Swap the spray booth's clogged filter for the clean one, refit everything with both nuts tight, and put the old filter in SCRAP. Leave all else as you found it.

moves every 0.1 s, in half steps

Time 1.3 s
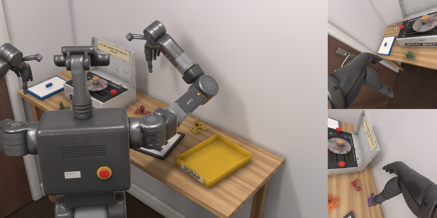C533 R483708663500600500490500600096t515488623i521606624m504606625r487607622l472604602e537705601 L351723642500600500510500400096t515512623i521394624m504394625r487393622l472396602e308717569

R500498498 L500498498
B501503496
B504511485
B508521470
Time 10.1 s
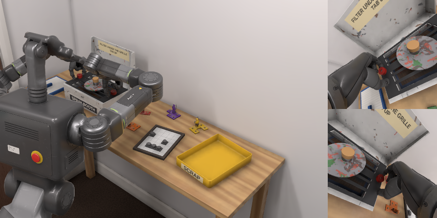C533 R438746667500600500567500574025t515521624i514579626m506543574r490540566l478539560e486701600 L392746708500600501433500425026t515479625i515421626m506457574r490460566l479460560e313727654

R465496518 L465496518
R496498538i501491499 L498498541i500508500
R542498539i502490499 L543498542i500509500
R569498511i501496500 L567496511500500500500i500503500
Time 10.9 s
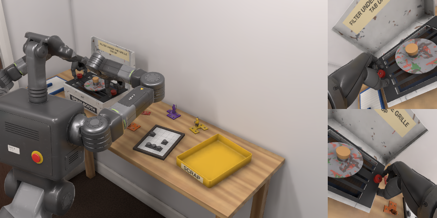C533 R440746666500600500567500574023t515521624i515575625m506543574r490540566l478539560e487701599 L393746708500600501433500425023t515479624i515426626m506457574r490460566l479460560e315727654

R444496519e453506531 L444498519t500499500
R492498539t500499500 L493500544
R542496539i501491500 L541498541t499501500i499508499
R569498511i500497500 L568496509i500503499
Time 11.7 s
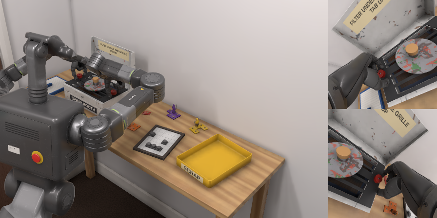C533 R440746666500600500567500574023t515521625i515575626m506543574r490540566l478539560e487701599 L393746708500600501433500425023t515479624i515426625m506457574r490460566l479460560e315727654

R444496519 L446498519t500499500
R494498540i501494500 L493500544t499501500
R543498540t500499500i501491500 L543498540i500508499
R569498511i500497500 L568496509i500503500e557490519
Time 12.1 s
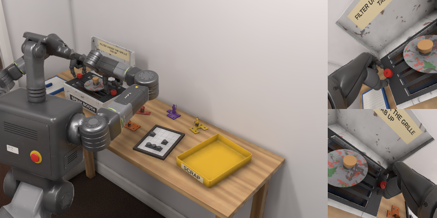C533 R440746674500600500567500575024t516519625i515573626m506543574r490540566l478539560e483701602 L394746715500600500433500425025t514482624i515427625m506457574r490460566l479460560e317727655

R558498476 L558496476i500501500
R508498453t496504499 L506496452t505494500i500499500
R460498455t495508499 L460496453t507490500
R434498485 L432498485t503496500
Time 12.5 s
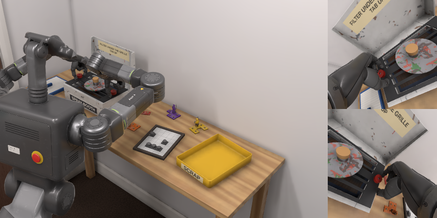C533 R440746666500600500567500574024t514520624i515575626m506543574r490540566l478539560e487701599 L393746708500600501433500425023t516479624i515426625m506457574r490460566l479460560e315727654

R444496519t500501500 L446498519t500499500
R492498539 L493500542t499501500i499505500
R542498539i502491499 L543498542i500508500
R569498511i500497499 L568496509i500503500
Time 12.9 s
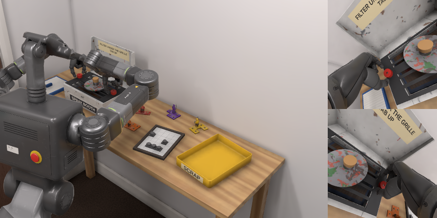C533 R440746674500600500567500575023t515520624i516572625m506543574r490540566l478539560e482701602 L394746715500600500433500425025t514482625i515427626m506457574r490460566l479460560e316726655

R560498476 L558496476i500501500
R507498454i499501500e522508485 L508496453
R460500455t495508499 L460498453t507491500i500499500
R432500485t499503500 L434498485t503496500
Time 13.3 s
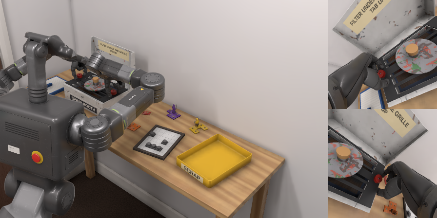C533 R439746666500600500567500574023t514521624i514575625m506543574r490540566l478539560e487701599 L393746708500600501433500425024t516480624i515426626m506457574r490460566l479460560e315727654

R446496519 L444500519t501499500
R494498540t501499500i502494500 L493500542t499500500i499505499
R542498539i502491500 L543498542t499501500i499508499
R569498511i501496500 L570496510i500503500
